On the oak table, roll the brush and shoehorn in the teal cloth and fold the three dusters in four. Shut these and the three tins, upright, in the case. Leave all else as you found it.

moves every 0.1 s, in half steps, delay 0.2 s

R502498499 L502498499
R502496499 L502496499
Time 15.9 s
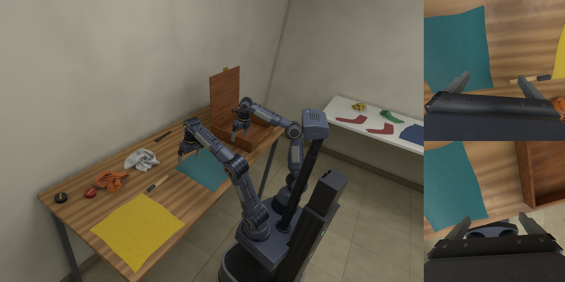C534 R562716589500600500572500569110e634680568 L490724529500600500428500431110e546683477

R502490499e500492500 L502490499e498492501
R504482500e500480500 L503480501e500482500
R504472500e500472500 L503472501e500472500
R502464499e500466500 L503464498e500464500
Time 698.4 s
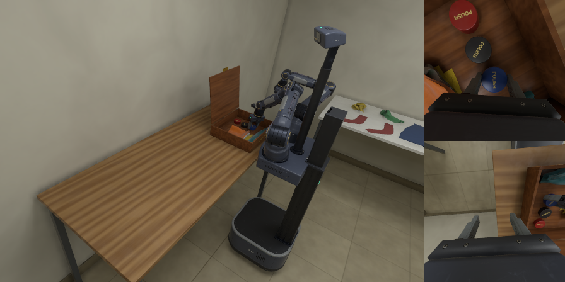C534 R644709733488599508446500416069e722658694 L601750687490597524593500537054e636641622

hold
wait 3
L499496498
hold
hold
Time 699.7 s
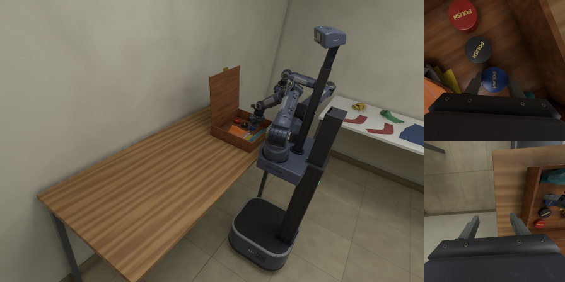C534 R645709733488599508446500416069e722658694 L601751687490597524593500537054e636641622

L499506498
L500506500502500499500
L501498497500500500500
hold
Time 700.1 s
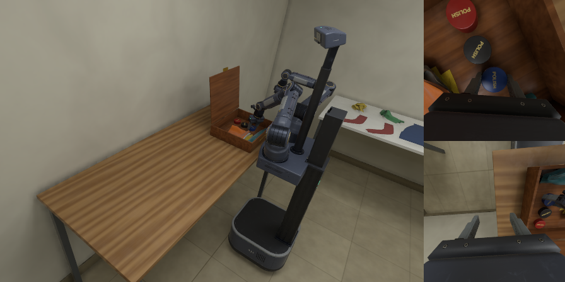C534 R645709733488599508446500416069e722658694 L600752687490597524593500537054e635642623

hold
hold
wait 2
L501498497502500499510
L501498497502500499505
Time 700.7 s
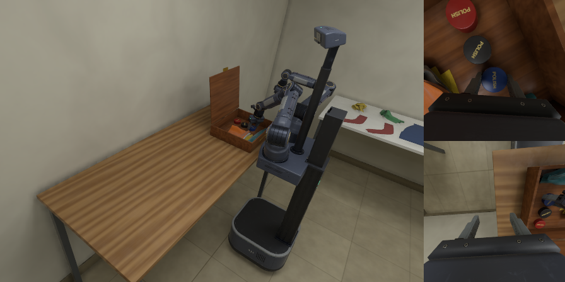C534 R645709733488599508446500416069e722658694 L601752687490597524593500537054e635642623

hold
hold
L501498497500500500505
hold
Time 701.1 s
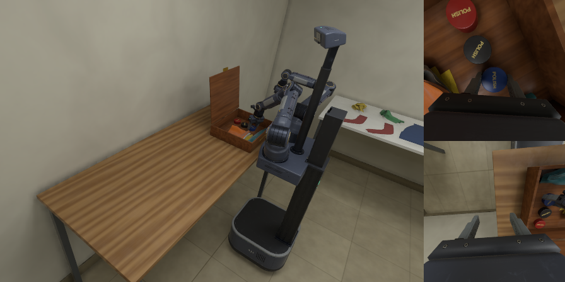C534 R645709733488599508446500416069e722658694 L601752687491597524593500538059e635642623

hold
hold
L501500497500500500505
hold
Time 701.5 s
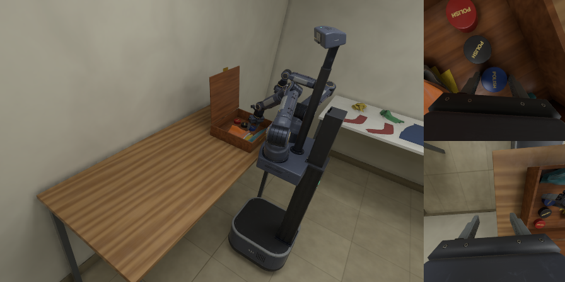C534 R645709733488599508446500416069e722658694 L601752687491597524593500538064e635642623

L501498497
L501482495
L502464492
L505454488
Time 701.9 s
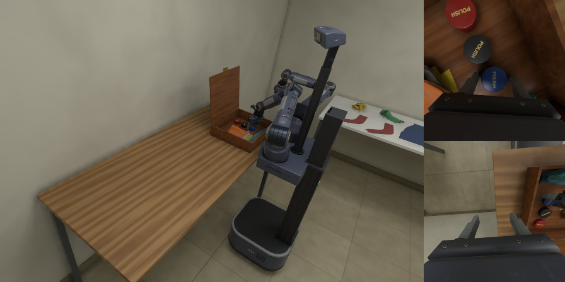C534 R645709733488599508446500416069e722658694 L601752687491597524593500538069e635642623

L504450486
L489448481499494494500
L466446473497488488497
L453444467497484483500
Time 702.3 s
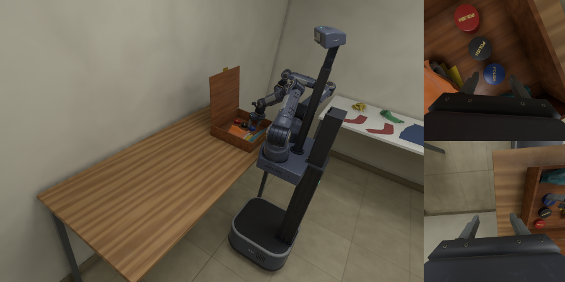C534 R645709733488599508446500416069e722658694 L601743685491597524593499537069e637637618

L453442467496484481500
L456442468496484481500
L456442468496486481500
L454442469497486483496
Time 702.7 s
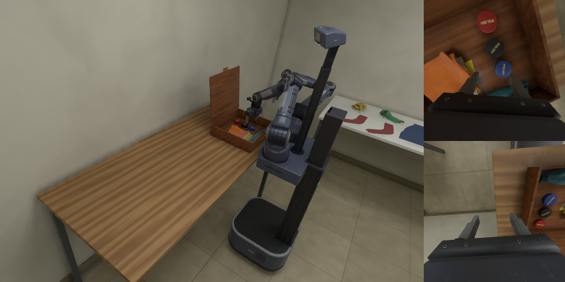C534 R644709733488599508446500416069e722658694 L593732680499598522588490547069e628627614

L453442467496484481500
L456444468496484481500
L456442468497484483500
L468458477497490488500
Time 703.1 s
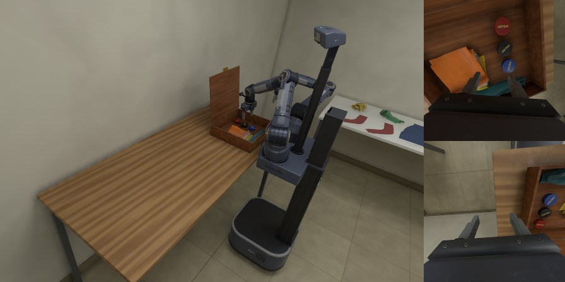C534 R644709733488599508446500416069e722658694 L583719673510597520580480557062e618620609

hold
L501498497500500500497
hold
hold
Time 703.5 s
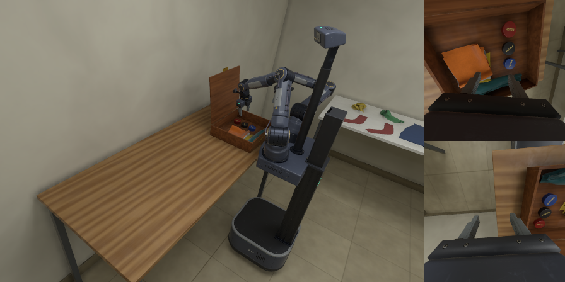C534 R644709733488599508446500416069e722658694 L576711669518597519573474563062e612617606

hold
hold
L481488483497490488500
L463478468496480477500
L453474463496476472497
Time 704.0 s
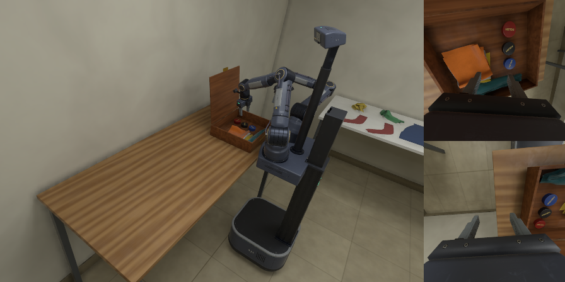C534 R644709733488599508446500416069e722658694 L577711669517597519573475563059e612617606

L457474462496476472500
L458474464496476472500
L457474465496476472500
L456474463496478472500
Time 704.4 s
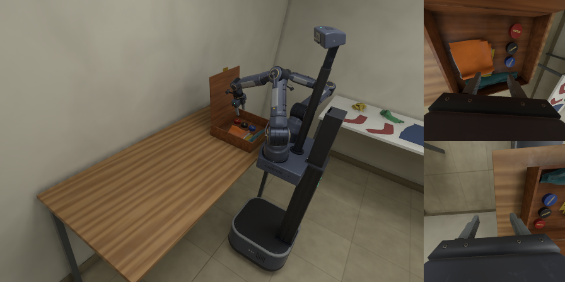C534 R644709733488599508446500416069e722658694 L568707663531593520557465574056e601616604

L456472463496478472500
L456472463496476472500
L457474465497476474497
L457474465497478474500
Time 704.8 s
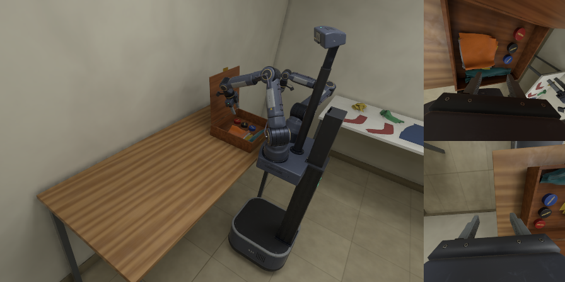C534 R644709733488599508446500416069e722658694 L558701656546586523535458584056e590617602

L457472465496478472496
L455472466494478473500
L455474466496478472497
L454474464496476472500
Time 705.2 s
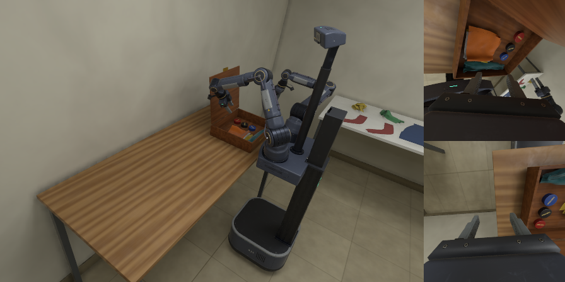C534 R645709733488599508446500416069e722658694 L549696649557576529511457590054e579619599

L455472466496476472500
L455472466496476472500
L456474468497478474500e448516466
L456474479497478474500e446516459
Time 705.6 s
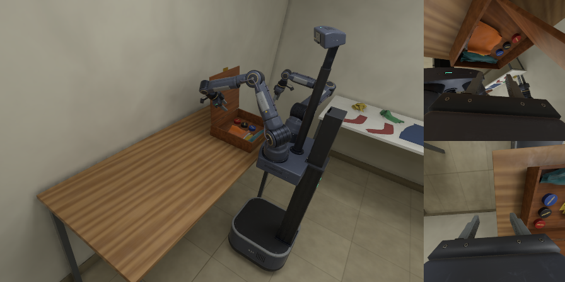C534 R644709733488599508446500416069e722658694 L539690642566565537487461591051e568622596

L457474493497478474496e449522465
L457476502497478474500e452526470
L458478504495478475495e456526472
L459476501495478475500e460526470
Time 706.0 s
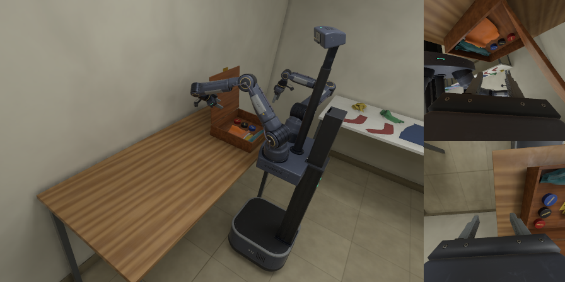C534 R644709733488599508446500416069e722658694 L528684639571552548463470588051e555627587

L456476500497478474500e460528470
L456476500498478476500e461528469
L457476502498478476500e466528473
L457476502498478476500e470530480
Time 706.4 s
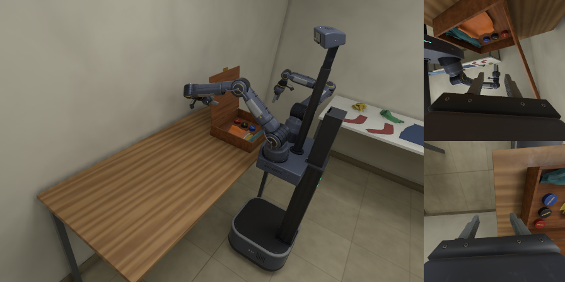C534 R644709733488599508446500416069e722658694 L518679640571541557445482581046e547633581

L455476503497478474497e473530486
L455476503497478474500
L456476500496478477500
L456478500495478475495
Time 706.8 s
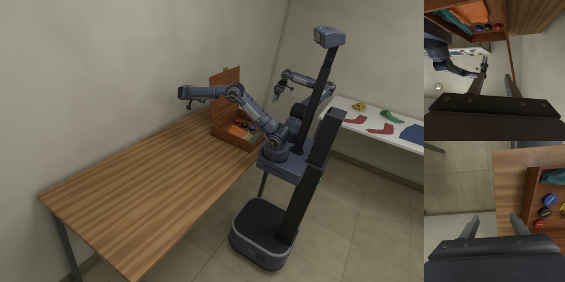C534 R644709733488599508446500416069e722658694 L510675641568531566432494573046e542637578

L455478503497478474497
L455478503498478476500
L457478502499480478500
L473486497498486485500
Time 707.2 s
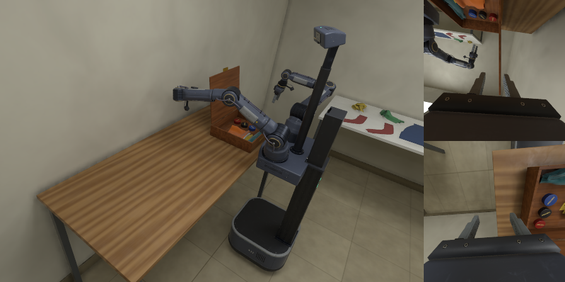C534 R644709733488599508446500416069e722658694 L500670642562522576422510561040e538643575

L492496498
hold
hold
hold
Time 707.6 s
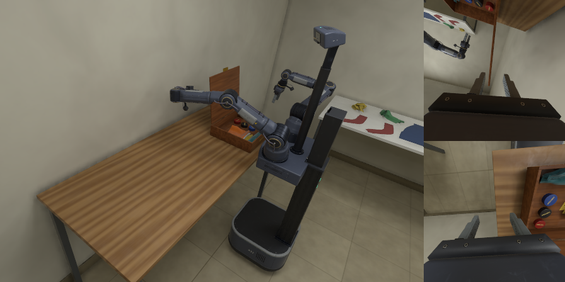C534 R644709733488599508446500416069e722658694 L494667642556517581417520553040e536645574

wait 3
L503500498
hold
hold
L501498497
L507498505500500500495
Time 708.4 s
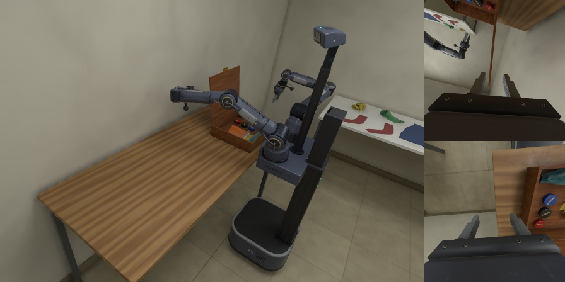C534 R644709733488599508446500416069e722658694 L494668642556517581417519553040e536645574

L522496522501500502500
L533492534
L538492538501502502500
L537494536501502502495
L534494535
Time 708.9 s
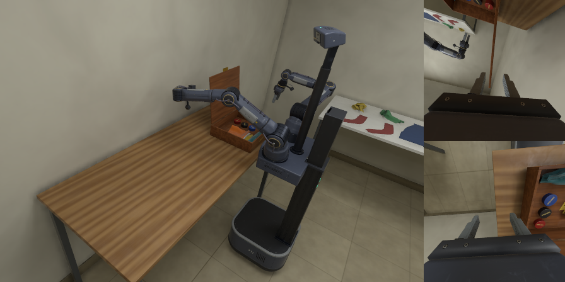C534 R644709733488599508446500416069e722658694 L498667647556517581417519553035e539642576

L530494531501500502495
L521496525
L517498520
L516498519
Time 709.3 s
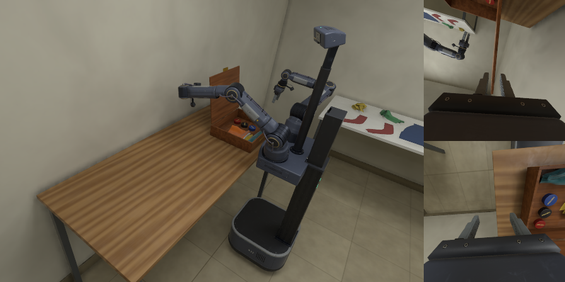C534 R644709733488599508446500416069e722658694 L505666655556517581418517554025e543637579

L516498519
L516498519
L516498519500500500497
L513498518
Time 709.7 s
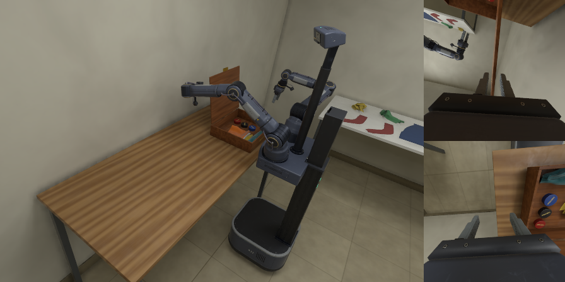C534 R644709733488599508446500416069e722658694 L508666660556517581418517554025e545636581

L511498515
hold
hold
L500500496500500500495
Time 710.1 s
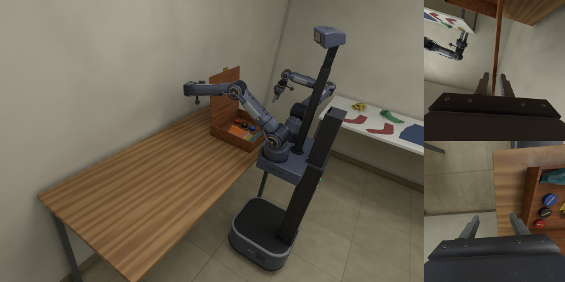C534 R644709733488599508446500416069e722658694 L511666664556517581418517554024e546635583

hold
L501498497500500500496
hold
hold
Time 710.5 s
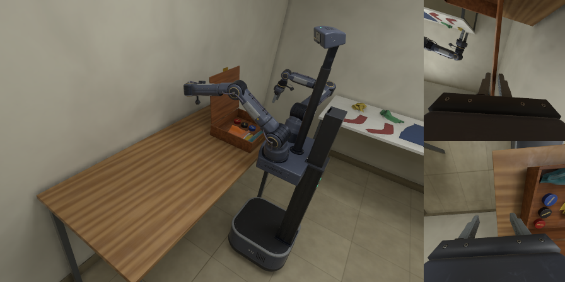C534 R644709733488599508446500416069e722658694 L511666664556517581418518554017e546635583

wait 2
L502498496
L506498494501498502500
L508498491502498503500
L510498490503500505500
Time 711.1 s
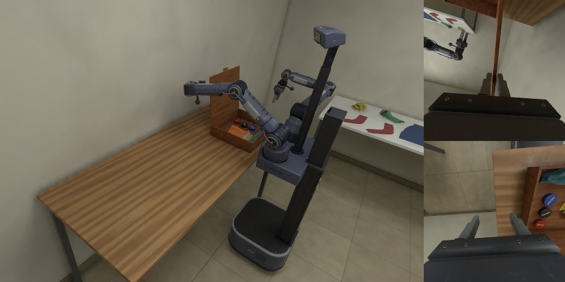C534 R644709733488599508446500416069e722658694 L512666664556517581417517554013e547634583

L510498490503500505500
L513498490503500505500
L513496490
L513496490502500503500
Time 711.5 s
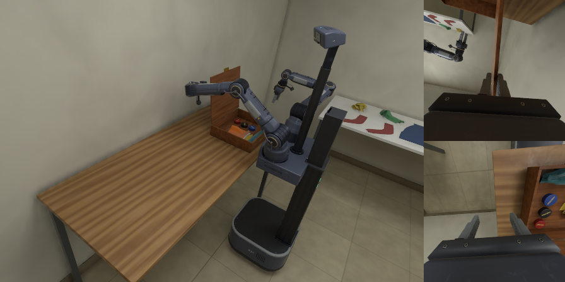C534 R644709733488599508446500416069e722658694 L514666663555517582416513553013e548631581

L511496491503500505500
L511496491
L511498491502500503500
L511498491503500505500
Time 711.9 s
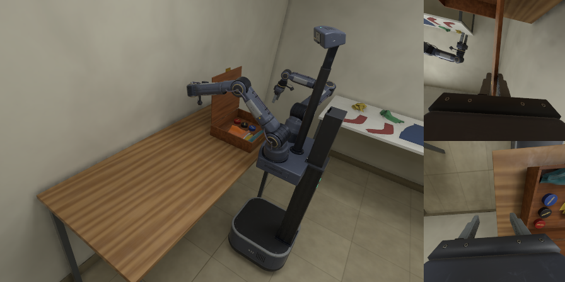C534 R644709733488599508446500416069e722658694 L515665661554518582416510553013e550629580

L510498490503502505500
L510496490504502502500
L511498491504500502500
L511498491503500505500
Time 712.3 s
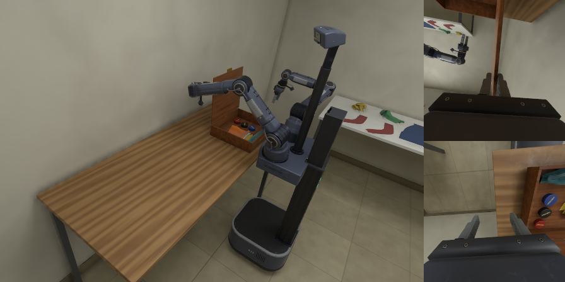C534 R644709733488599508446500416069e722658694 L518665660554518582416507554013e551627579

L511498491503500505500
L511498491502500503500
L511498491502500503500
L511498491502500503500
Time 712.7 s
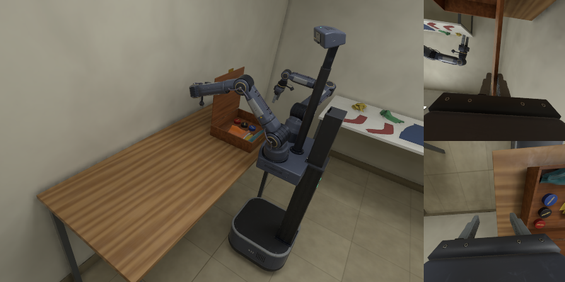C534 R644709733488599508446500416069e722658694 L520665659554517583416503554013e553625578

L510498490503500505500
L510498490503500505500
L511498491502500503500
L511498491502500503500
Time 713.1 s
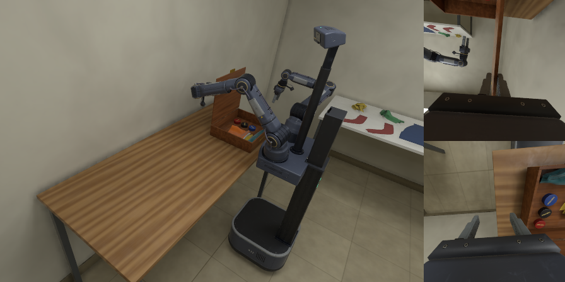C534 R644709733488599508446500416069e722658694 L522665657553518583416500554013e554623576

L511500491503502505500
L511500491503502505500
L511500491502500503500
L510498490502500503500
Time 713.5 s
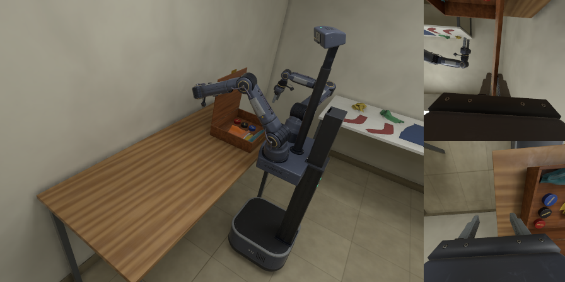C534 R644709733488599508446500416069e722658694 L524665656553518583416496554013e556621575

L510498490502500503500
L508498493504500502500
hold
L501500497500500500500
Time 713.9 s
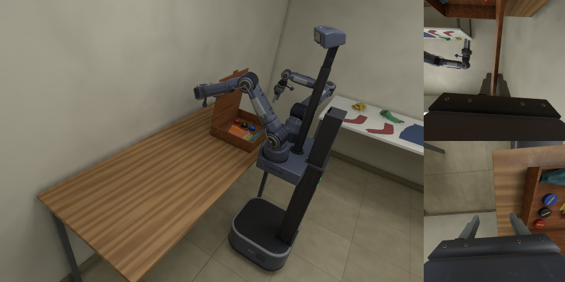C534 R645709733488599508446500416069e722658694 L526665655552517584416493554013e557619573

hold
L501500495
L508500491502500503500
L515500486504500507500
L522500482505500509500
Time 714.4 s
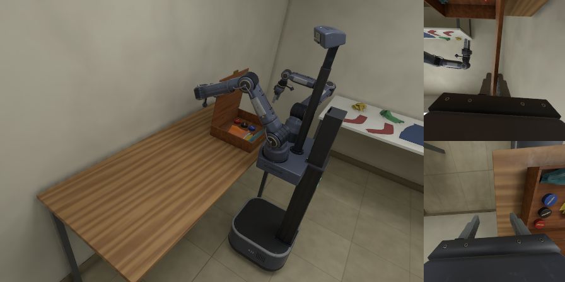C534 R644709733488599508446500416069e722658694 L526665655552518584416493554013e557619573

L527502479506500510500
L533504476508500514500
L536506474511502515500
L541508471512502516500
